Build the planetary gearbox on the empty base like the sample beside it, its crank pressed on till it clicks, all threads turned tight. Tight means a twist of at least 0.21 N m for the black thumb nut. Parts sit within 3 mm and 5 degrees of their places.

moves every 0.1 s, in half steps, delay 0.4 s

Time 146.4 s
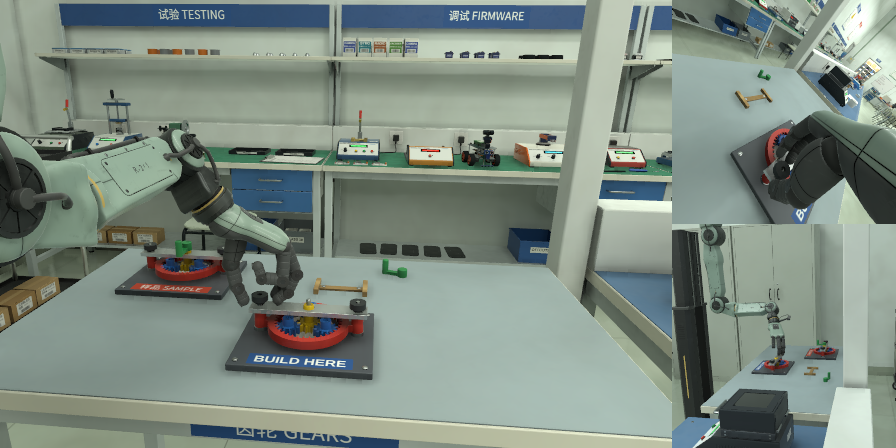C517 R473584430500600499590501543036t520528649i531583650m508583650r487548580e434520329

hold
hold
R505500503
R512500508499498502500
R507500526499490502500
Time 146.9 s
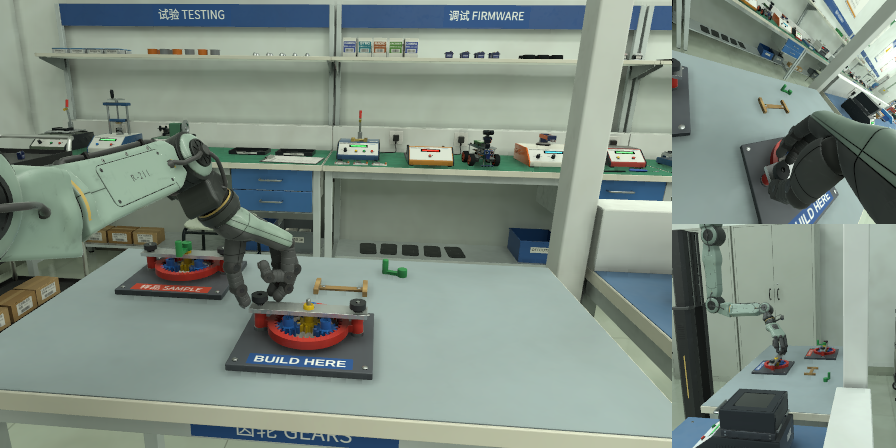C517 R473584431501600500581500558036t520528649i531583650m508583650r487548580e434520325

R499500544500480500500
R507500546501476498500t500504499
R524500537503474499500t500507499
R537498516502474501500t499508499
R539498493500474500500t497508499
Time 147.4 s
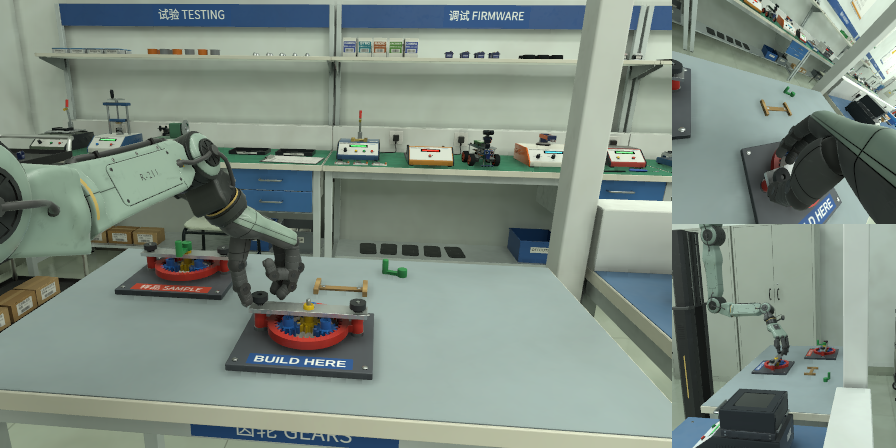C517 R474584435500600499577501564041t519523649i531583650m508583650r487548580e434520329

R528500471500474500500t494504499
R507502459500474500500t493499500
R482502460501474498500t495495501
R463502471501474498500t497493501
R453504490500474500500t500491502
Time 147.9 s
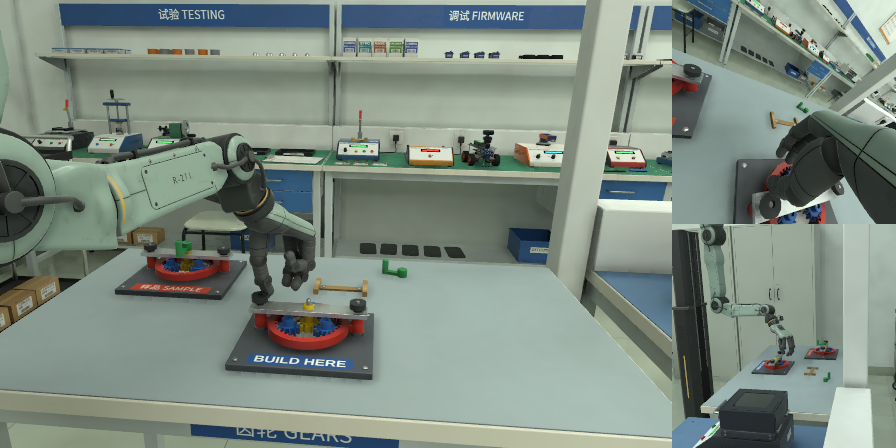C517 R481584438500600500559500581029t522535648i531583650m508583650r487548580e435520331

R450502511499474502500t504492501
R462500532499474502500t508496501
R480500546500474500500t509502500
R503500544502474501500t507507500
R523498534501474503500t503510499
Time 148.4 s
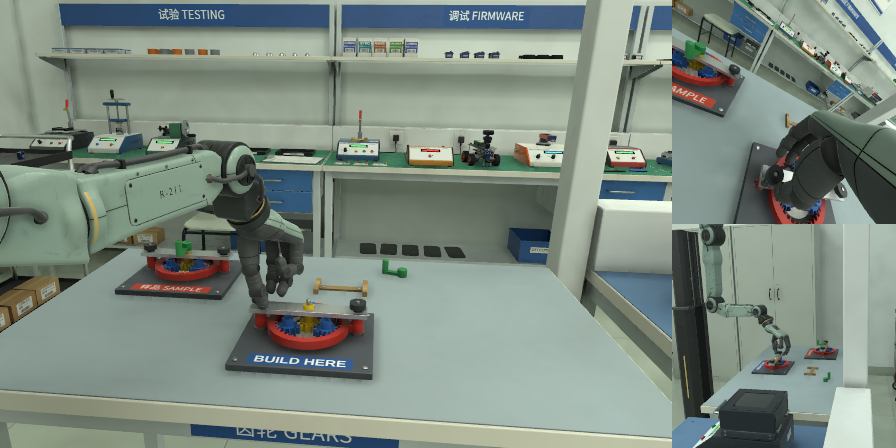C517 R473584433501600500538500593040t512525649i531583650m508583650r487548580e432520325

R536498513502474501500t498510499
R539498493501474498500t493508499
R524502469500472500500t491502500
R504502455499472502500t492496501
R482504455500474500500t495493501
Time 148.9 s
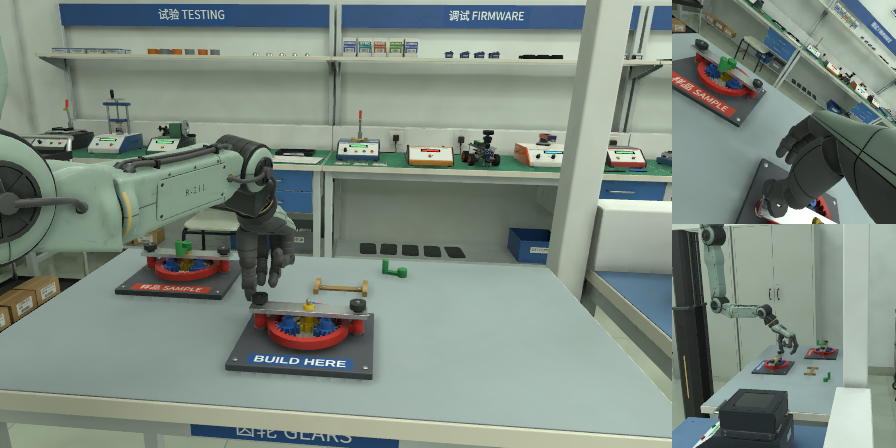C517 R474584442500600500514500599034t528531648i531583650m508583650r487548580e436520334

R460504467500474500500t498490502
R449502486497474501500t503491502
R447502508497474501500t508495501
R462502528499474502500t510502500
R482500542501474503500t508507499
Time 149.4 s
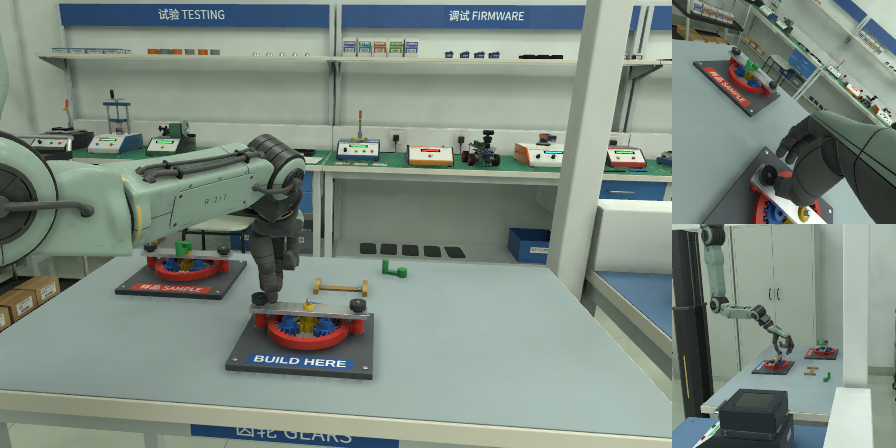C517 R474584433501600501489499599034t511530648i531583650m508583650r487548580e435520332

R507498541502474501500t503510499
R527498531500474500500t498511499
R538498510500474500500t492507499
R538500485500472500500t490501500
R524502465500472500500t492495501
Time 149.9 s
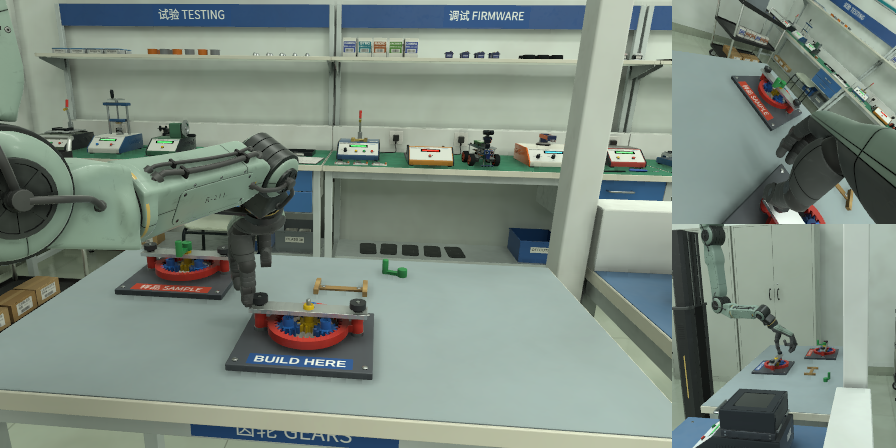C517 R467584439500600500465500594040t528525649i531583650m508583650r487548580e439520339

R506502452500474500500t495492502
R480504455499474502500t498490502
R460504464497474501500t502491501
R450502484497474501500t506496501
R450500507499474502500t508502500
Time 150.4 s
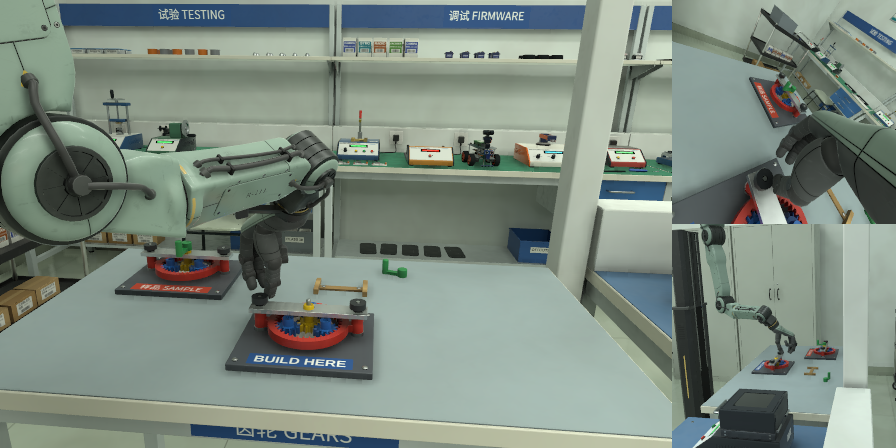C517 R474584436500600501443499582029t515535647i531583650m508583650r487548580e444519344

R464500527500474500500t507508500
R485500539500474500500t503512499
R511498537500474500500t498511499
R531498528502472501500t492510498
R541500507500472500500t489503499
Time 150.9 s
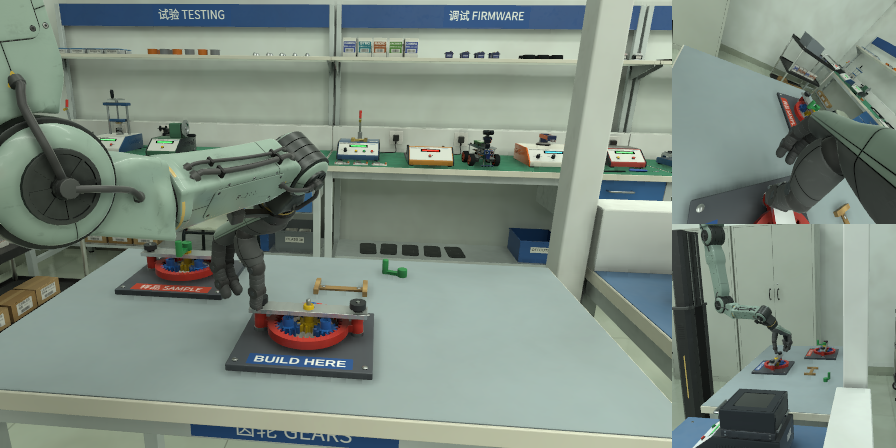C517 R463584433500600500425500566044t523520650i531583650m508583650r487548580e443519345

R542502483500474500500t491496500
R526500461500474500500t494492502
R506500452500474500500t498490502
R483502454497474501500t503490502
R466502461497474501500t507495501
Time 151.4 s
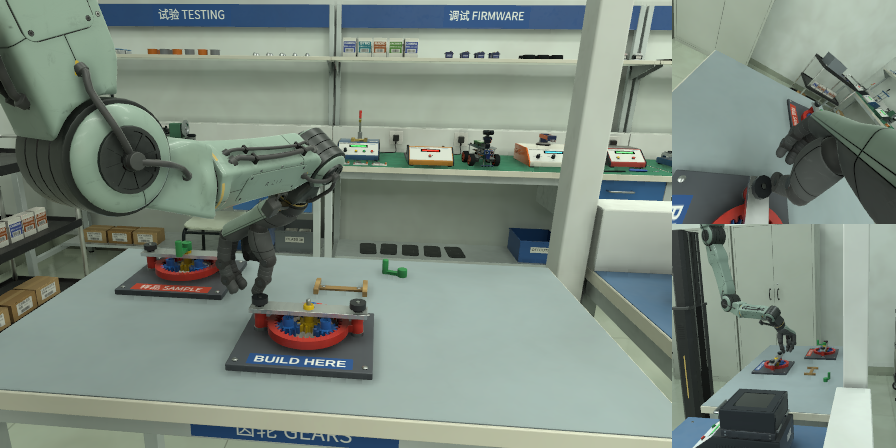C517 R470584437500600501411500546025t518539646i531583650m508583650r487548580e452516356

R469502476497484501500t509501501
Rt508507500
Rt505509500
Rt503508499
Rt501506499
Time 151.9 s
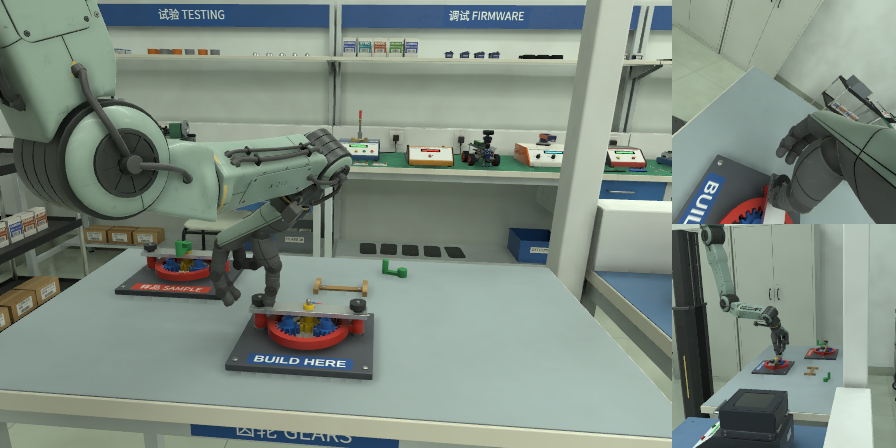C517 R466584427500600501403500526044t517520649i531583650m508583650r487548580e450517353

Rt500504499
R504500497t498503499
R515500492t498502500
R525500499t497500500
R532498520t498498500
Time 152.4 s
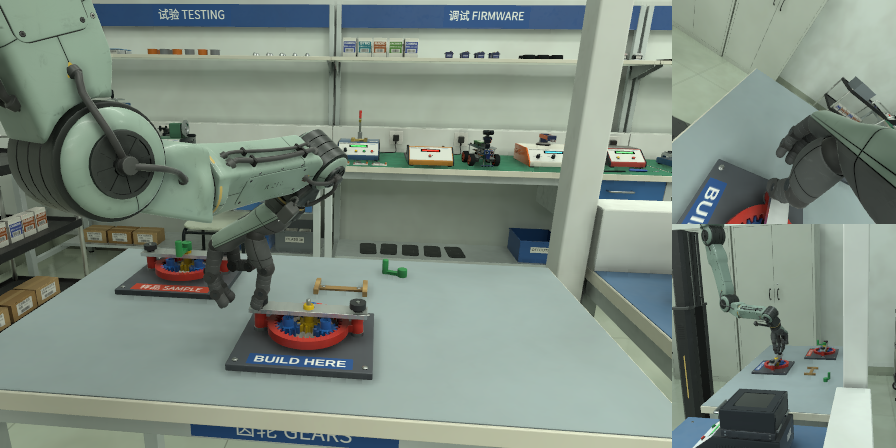C517 R466584427500600500403500526034t523530649i531583650m508583650r487548580e450517353

R528498529t499501500i500495499m500497500
R514500518t499503500i500494499m500495500
hold
Rt500503500i500496500m500495500
Rt500503500i500497500m500495500
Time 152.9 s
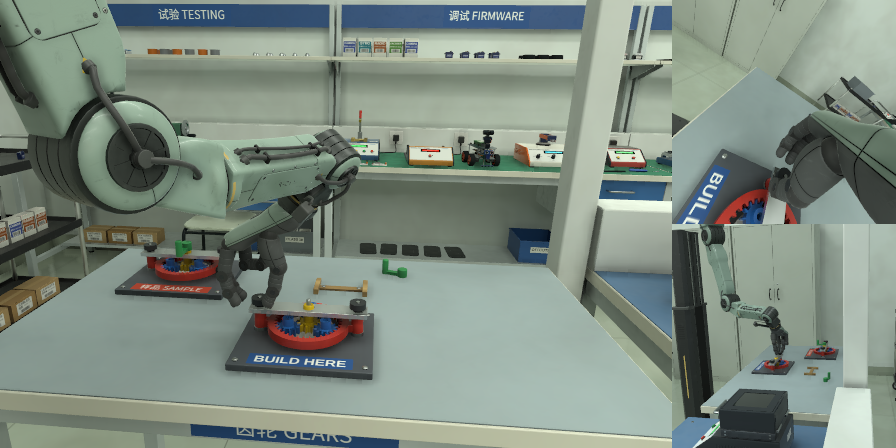C517 R472584429499600500403499526033t520530648i531583650m508583650r487548580e454515358

R500500500t500499500i500497500
Ri500496500m500495500
Rm500495500
Ri500501500m500495500
Rt501507499i499499500m500498499r500500499
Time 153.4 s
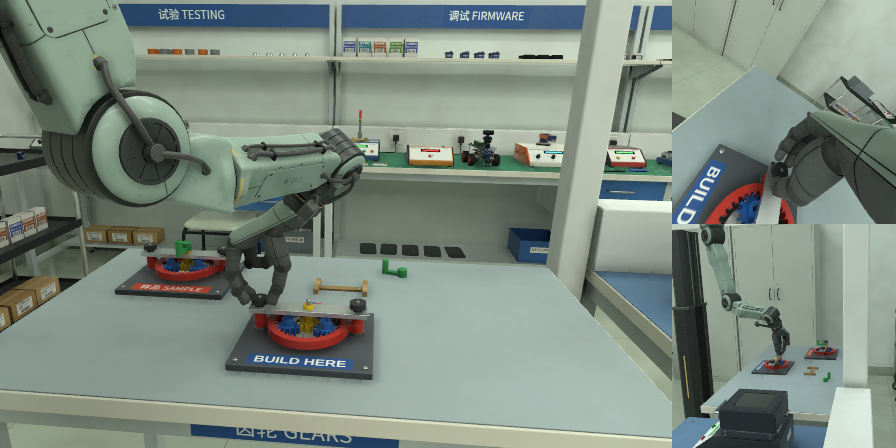C517 R473584430500600500403500525023t519533649i531575649m508575650r487548580e454515358

Rt502515497i499495498m499495497r500500497
Rt502517496i499493498m499494496r500500496
R500500500500510500500t501512497i499495498m499495497
R500500500500534500500t501513496i499494498m500494497r500500497
R500500500501560498500r500500497
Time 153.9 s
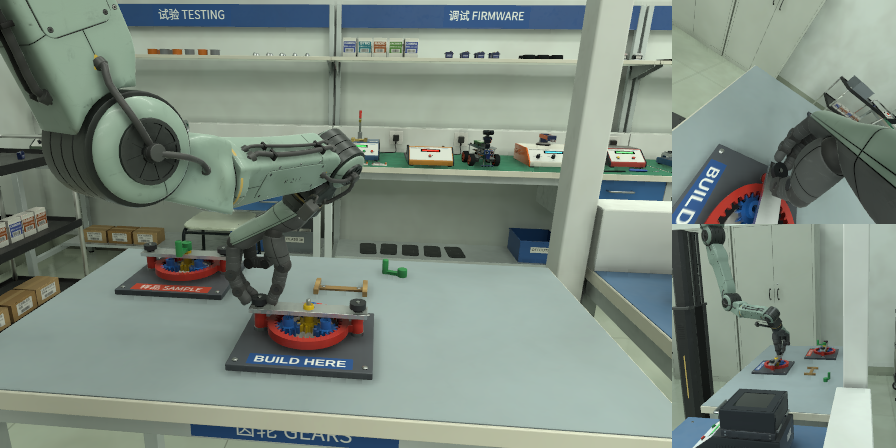C517 R472584430500600500403500525020t519534648i530574650m508572650r487549579e454515358

R500500500501578498500t501512497r500500497
R500500500500586500500t501515496i499493498m500493497r500500497
R500500500502584501500t502517495i499491497m500492497r500501497
R499500502503578499500t502519494r500501497
R499500502501570498500i498491497r500501497
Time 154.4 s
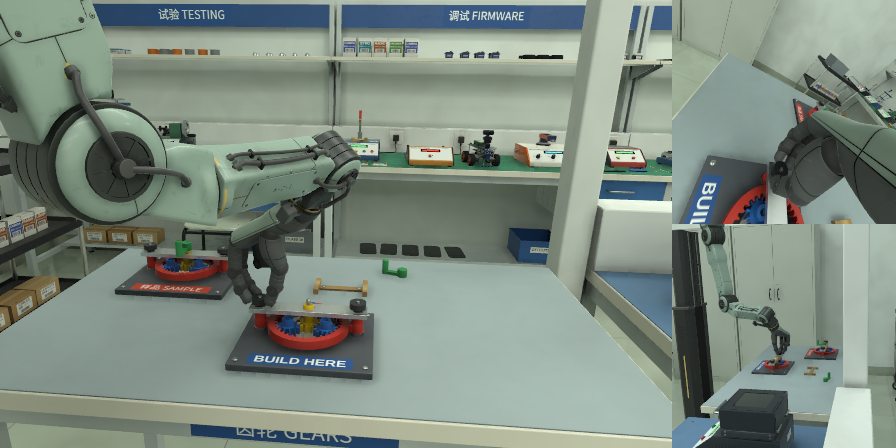C517 R473584430500600500422500562018t519535648i531574649m508572649r487549573e448518348

R500498500501562498500t502520494i498490497m499491496
R499498502501558498500r500501498
R499500502501554498500
R500498500501550498500
R500498500501546498500t504520494i498491497r500501499
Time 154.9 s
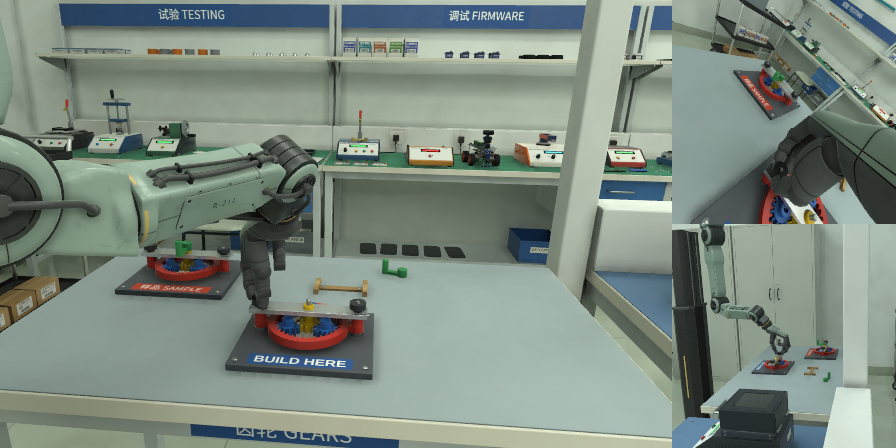C517 R473584430500600500481500598018t518535648i531573649m508572649r487550569e435520331

R499500502500546500500
R499500502500546500500
R500500500500544500500
R500500500500544500500
R500500500500546500500
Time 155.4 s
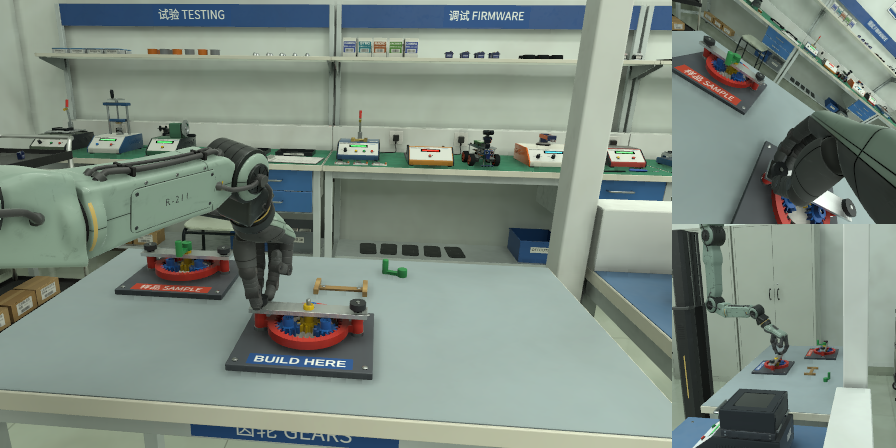C517 R473584430500600500529500596017t517535648i531572649m508572649r487551567e431520323

R500498500498546499500
R502498501499548497500t507520494
R502500501501552498500
R502498501500554500500
R502498501499556502500
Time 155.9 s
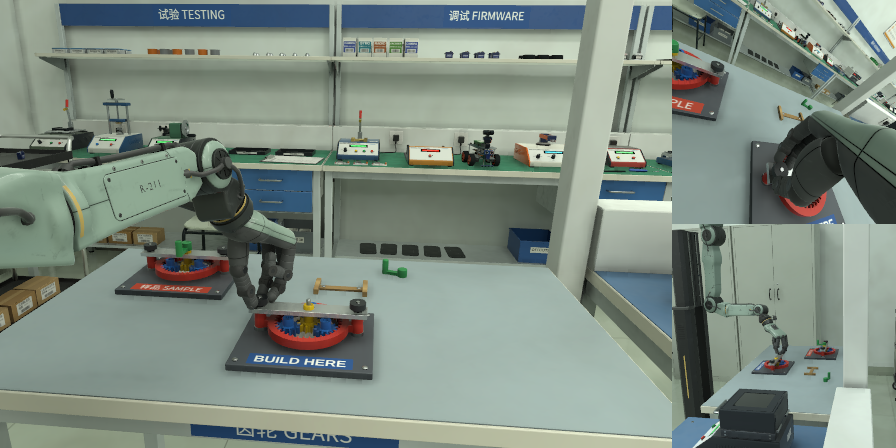C517 R473584430500600500566500575018t516535648i531572649m508572649r487551567e432520322

R501500503499562502500
R501500503500570500500t510521494
R501498503498576499500
R501498503497572501500
R501500498497560501500
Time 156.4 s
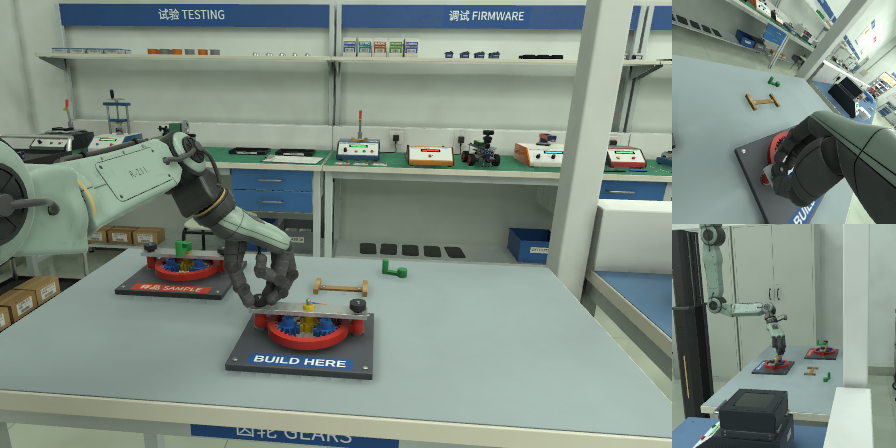C517 R473585430500600500595500532017t514535648i531571649m508572649r487551567e435520331

R501498498499536502500
R501498498499514502500t511521494m499488496
hold
hold
R501500498497516501500
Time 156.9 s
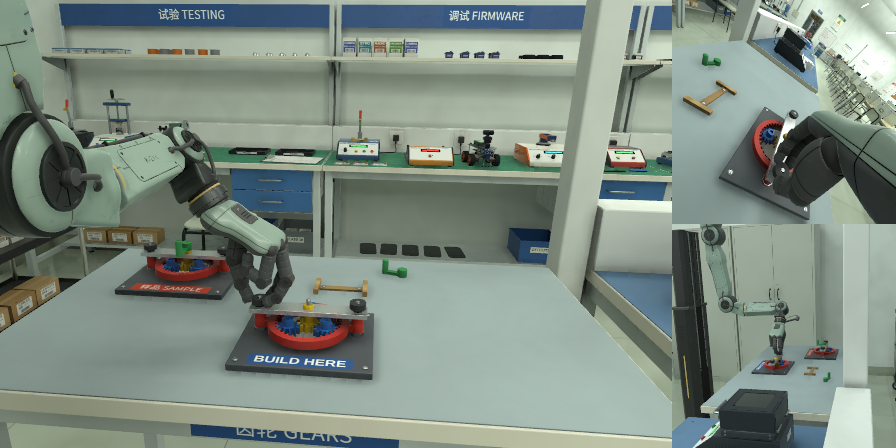C517 R473584431501600501597499477017t515536648i531570649m508573650r487551567e436519347

R502500496499532502500
R502500496500536500500t512521494m500488495
R499500497500534500500
R499500497499522502500
hold
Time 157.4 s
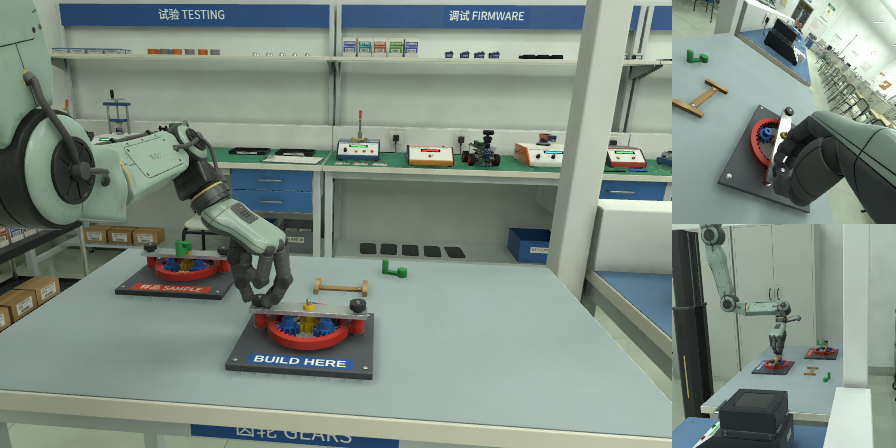C517 R473584430500600500594500465017t516536648i531570649m507573650r487551567e436518352

Rt514521494
hold
Rt511516496i498494498m499490496
Rt504505499i499498499m500497499
Rt500499500i500501500m500501500
R499500497
R500500500500502500500m500501500
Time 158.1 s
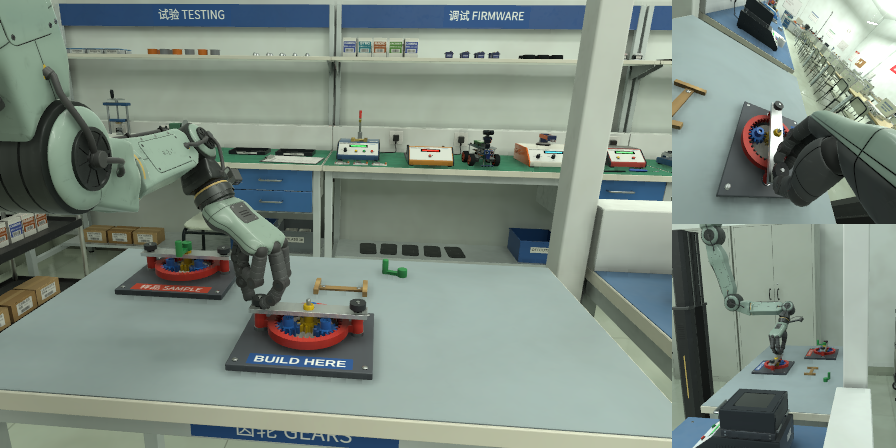C517 R473584430500600500588500452017t515535648i531571649m508573650r487551567e437517356

Rt501500500i500500499m500501500
Rt501498500i500502500m500503500
Rt501497500i500503500m500503500
Rt501497500
Rt501499500i500503500m500502500r500499502
R500498500t502500500i500504500m500504499r500498506
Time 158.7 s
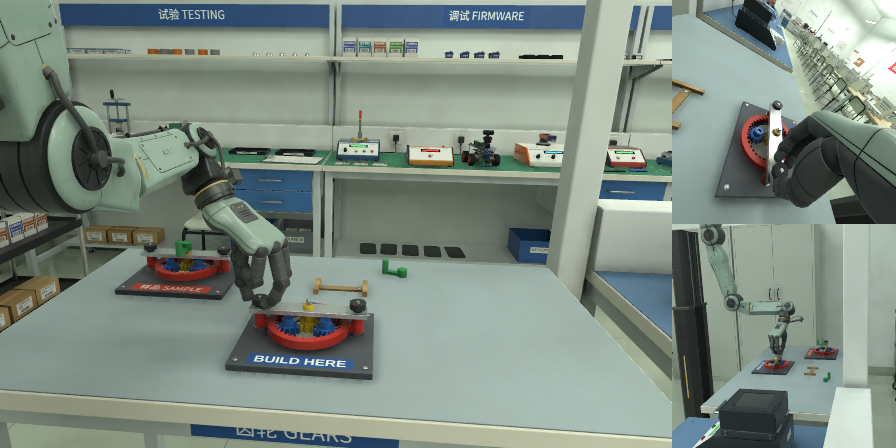C517 R473584430500600500587500451022t515533648i531573649m508575650r487551567e437517356

R500494500t503500501i500504501r500499507
R500486500i499504501r500499507
R500476500t502500500m500501500r500499506
R500468500t501501500r500499505
R500472500
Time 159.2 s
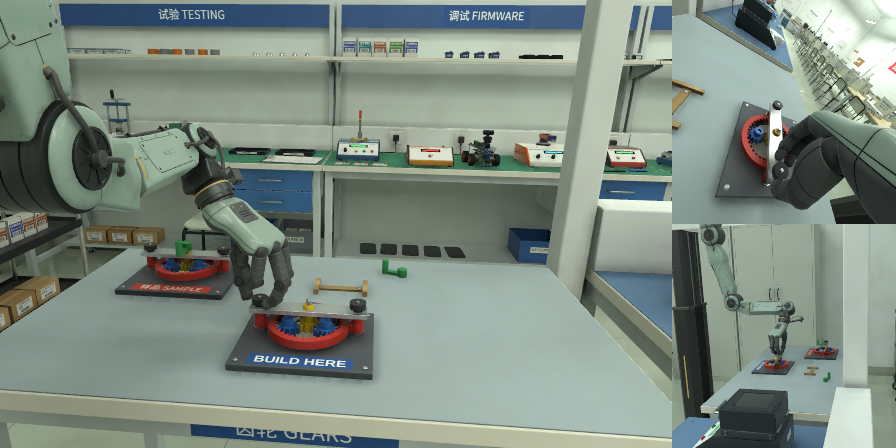C517 R473584430500600500587500451029t517531648i531578649m508580650r487550571e437517356

R500482500r500500502
R500492500
hold
hold
Rt500498501i500503501m500499500
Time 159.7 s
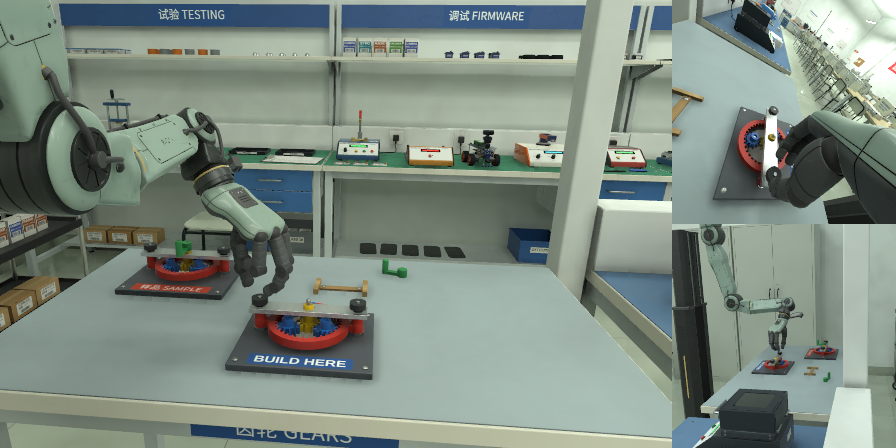C517 R473577430500600500587500451031t519531649i530581650m508581649r487549579e437517356

Rt500489502i499513503m499491495
Rt500474502i496529502m498475473
Rt500463499i491536498m499473454
Rt501466497i492530496m499483451
Ri497517496m501494471
Ri497506498m501500486
